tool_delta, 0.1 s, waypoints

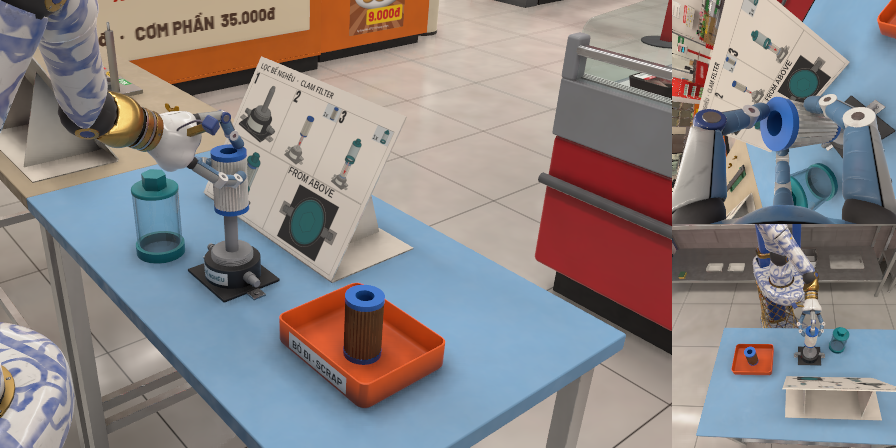R -155 482 1096, 66 51 55, -37 86 -35, 49, tips 0 -27 144, 32 15 146, -32 16 146. Base. Camera 1498, 1 48 88, 100 -2 0

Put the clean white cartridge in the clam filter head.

R500517510500500500485t500502499i475495492m524495492 B500500500
